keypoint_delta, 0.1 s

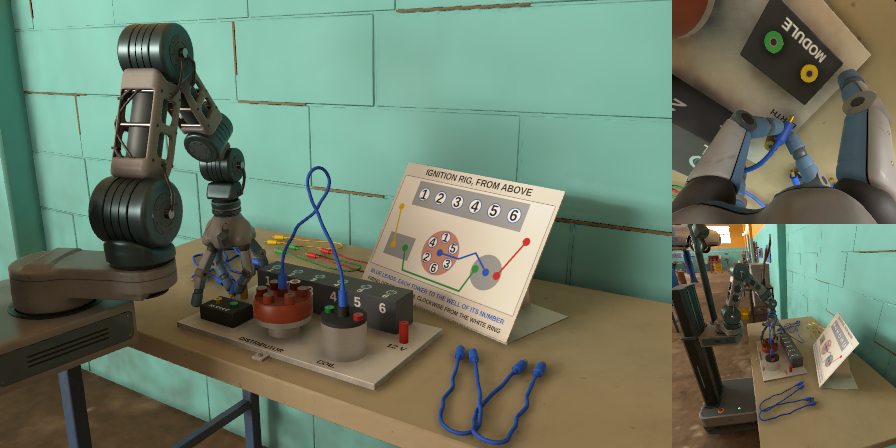R -227 493 1300, 2 100 2, -75 1 66, 9, tips 0 -14 155, 98 0 155, 0 14 157, -98 0 156. Base. Camera 529, -1 27 96, 100 2 0

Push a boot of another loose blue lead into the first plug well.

R502502501493499507507499495t500516491i501500500m500472481r500500500 B500500500
